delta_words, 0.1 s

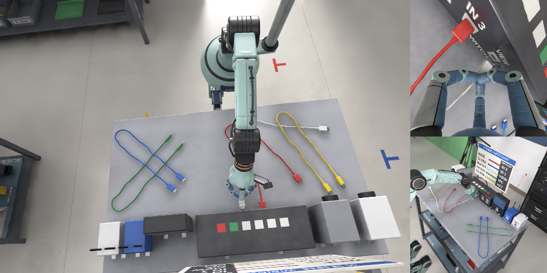R 64 905 145, -4 86 -51, -90 -25 -35, 1, tips 0 -10 134, 5 2 131, -7 7 133. Base. Camera 948, -6 92 39, 100 7 0

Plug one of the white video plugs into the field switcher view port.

R right 0 tipaway 0 close 1t500507495i495498497m507492494 B500500500
